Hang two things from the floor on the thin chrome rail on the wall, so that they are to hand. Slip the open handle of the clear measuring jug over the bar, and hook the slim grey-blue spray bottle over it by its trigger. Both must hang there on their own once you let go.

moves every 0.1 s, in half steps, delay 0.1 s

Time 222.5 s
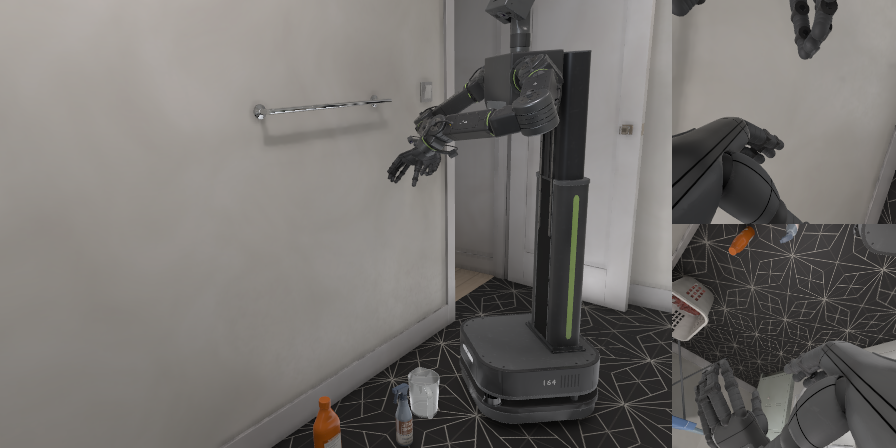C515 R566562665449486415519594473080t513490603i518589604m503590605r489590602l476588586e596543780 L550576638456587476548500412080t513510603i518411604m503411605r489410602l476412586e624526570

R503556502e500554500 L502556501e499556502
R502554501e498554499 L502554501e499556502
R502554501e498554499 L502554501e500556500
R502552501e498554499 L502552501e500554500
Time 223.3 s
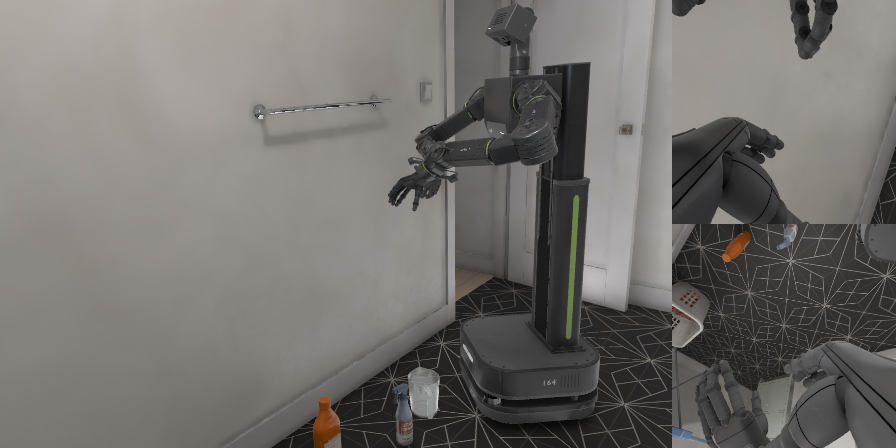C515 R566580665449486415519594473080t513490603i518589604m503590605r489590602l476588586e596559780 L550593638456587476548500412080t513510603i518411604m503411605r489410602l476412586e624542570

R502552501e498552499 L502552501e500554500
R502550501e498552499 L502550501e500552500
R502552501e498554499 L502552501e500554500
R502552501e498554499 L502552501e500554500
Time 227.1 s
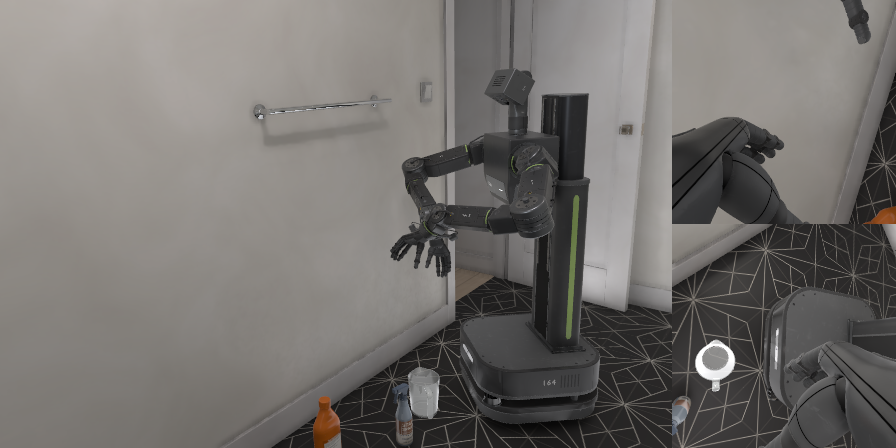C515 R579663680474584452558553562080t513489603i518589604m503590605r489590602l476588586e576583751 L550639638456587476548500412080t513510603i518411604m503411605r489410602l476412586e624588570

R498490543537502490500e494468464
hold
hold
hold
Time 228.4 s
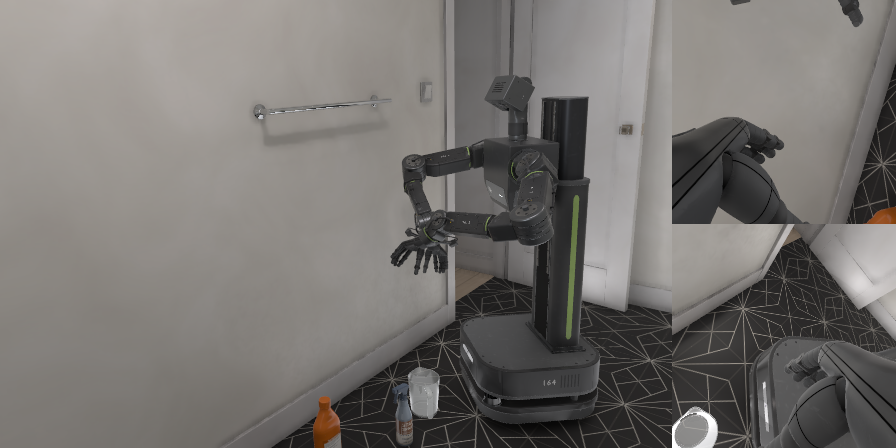C515 R579670691481596478562529573080t513489603i518589604m503590605r489590602l476588586e574583743 L550647638456587476548500412080t513510603i518411604m503411605r489410602l476412586e624596570

R500556500e501556498 L502556501e499552502
R502554501e501554498 L502554501e499552502
R502550501e500552500 L502552501e500552500
R502548501e500550500 L502550501e500552500
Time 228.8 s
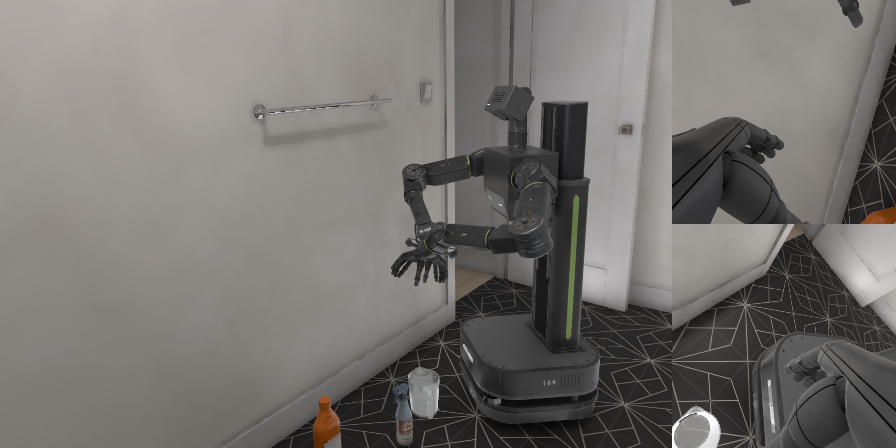C515 R579679691481596478562529573080t513489603i518589604m503590605r489590602l476588586e574590743 L550655638456587476548500412080t513510603i518411604m503411605r489410602l476412586e624602571

R502550501e500552500 L502550501e500552500
R502550501e500550500 L502548501e500550500
R502550501e500550500 L502548501e500550500
R502548501e500550500 L502546501e500550500
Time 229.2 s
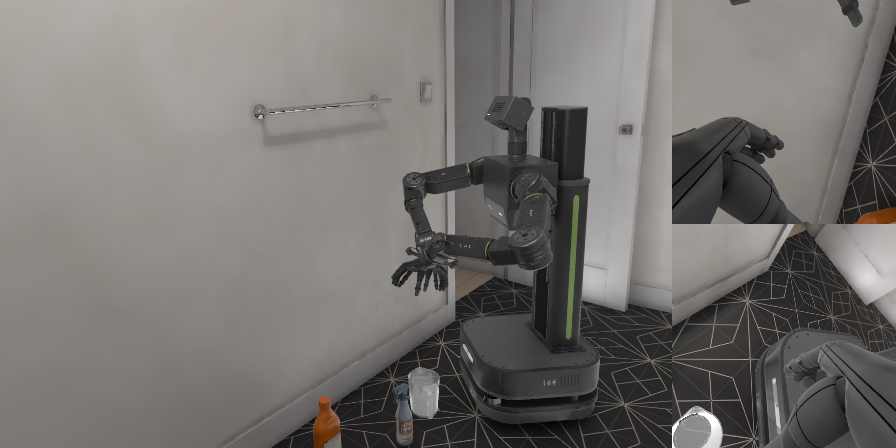C515 R579687691481596478562529573080t513489603i518589604m503590605r489590602l476588586e574598743 L550664638456587476548500412080t513510603i518411604m503411605r489410602l476412586e624611571

R502548501e500550500 L502548501e500550500
R502548501e500550500 L502548501e500550500
R500544500e500548500 L502546501e498548499
R500548500e500552500 L502548501e498552499
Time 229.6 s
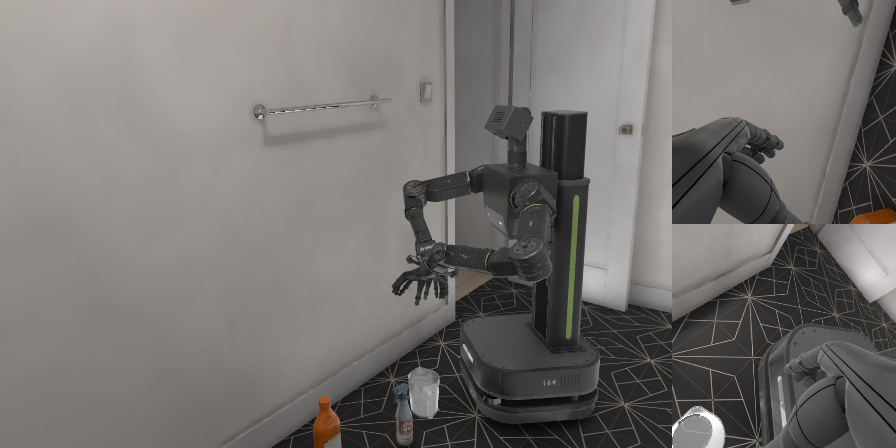C515 R579695691481596478562529573080t513489603i518589604m503590605r489590602l476588586e574606743 L550672638456587476548500412080t513510603i518411604m503411605r489410602l476412586e625619571

R500554500e500556500 L502552501e498556499
R502558501e500560500 L502558501e500560500
R502560501e500560500 L502558501e499560502
R502556501e500556500 L500554503e499558502
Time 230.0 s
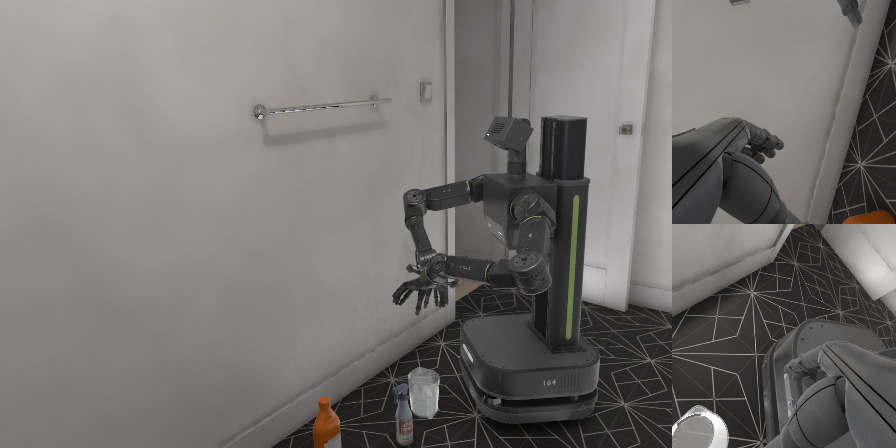C515 R579704691481596478562529573080t513489603i518589604m503590605r489590602l476588586e574615743 L550681638456587476548500412080t513510603i518411604m503411605r489410602l476412586e624628570

R500552503e500554500 L500550503e499554502
R502548501e500550500 L502548501e500550500
R502550501e500552500 L500550500e500550500
R500548500e500550500 L500548500e500550500
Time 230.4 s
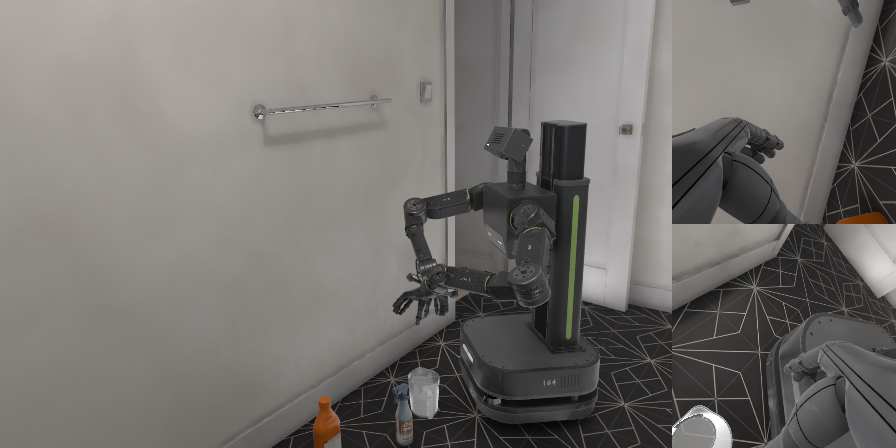C515 R580714691481596478562529573080t513489603i518589604m503590605r489590602l476588586e574626743 L550691638456587476548500412080t513510603i518411604m503411605r489410602l476412586e624639571

R500548500e500550500 L500548500e500550500
R500546500e500548500 L502546501e500548500
R502546501e500548500 L502546501e500548500
R502546501e500548500 L502544501e500548500
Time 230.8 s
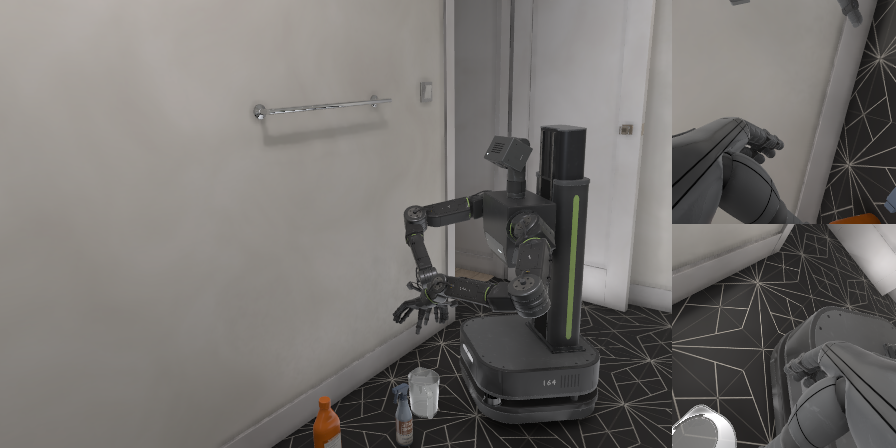C515 R579721691481596478562529573080t513489603i518589604m503590605r489590602l476588586e574632743 L550698638456587476548500412080t513510603i518411604m503411605r489410602l476412586e624645571

R502546501e500548500 L502546501e498548499
R500550500e500552500 L502550501e498552499
R500552500e499556502 L502552501e498556499
R500550500e499554502 L500550500e500556500
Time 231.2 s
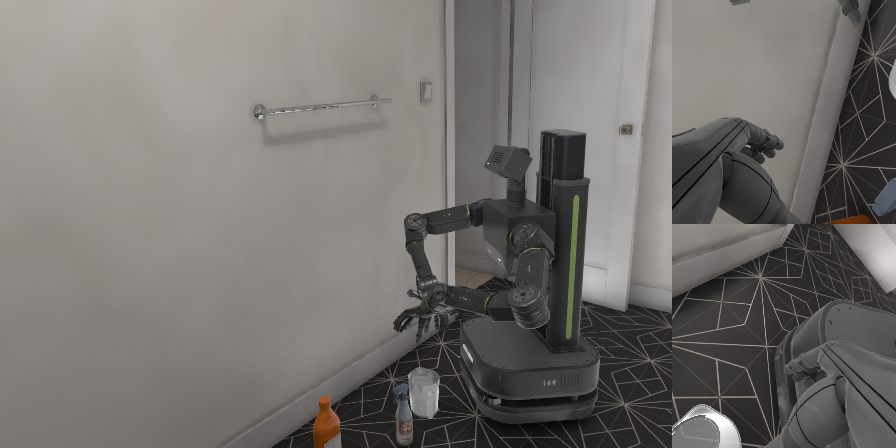C515 R579729691481596478562529573080t513489603i518589604m503590605r489590602l476588586e574640743 L550706638456587476548500412080t513510603i518411604m503411605r489410602l476412586e624653570

R502544501e499548504 L500542500e500552500
R502534501e499538502 L500534500e500540500
R500524503e499528502 L502522501e498528499
L500512503
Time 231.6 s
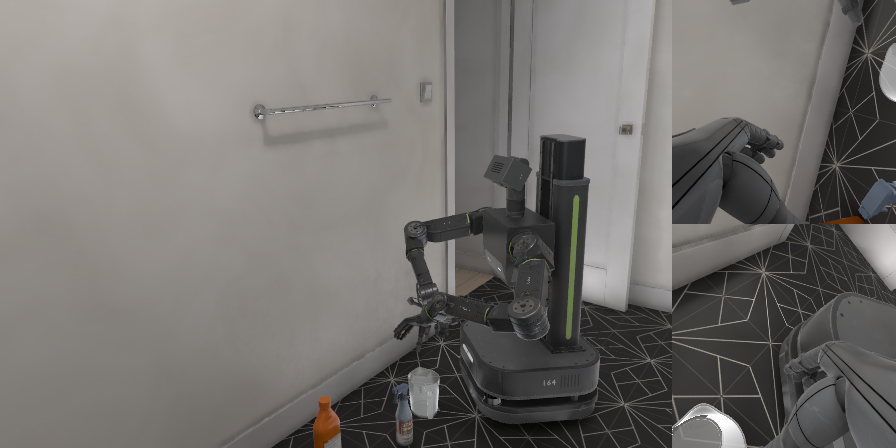C515 R580736691481596478562529573080t513489603i518589604m503590605r489590602l476588586e574648743 L550713638456587476548500412080t513510603i518411604m503411605r489410602l476412586e624662570

hold
R500502500
hold
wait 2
R500532497t500502501i500498501m500498500r500498500l500499501 L500532497500498500500t500498501i500502501m500502500r500502500l500501501
